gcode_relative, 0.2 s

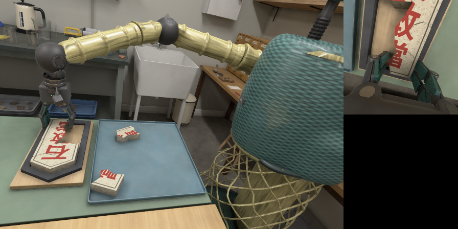R 874 212 867, 0 0 -100, 94 33 0, 68. Camera 506 764 1306, -3 -87 -49, -98 -8 21

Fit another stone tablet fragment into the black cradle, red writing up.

G91 G1 X-0.6 Y-0.7 Z11.7
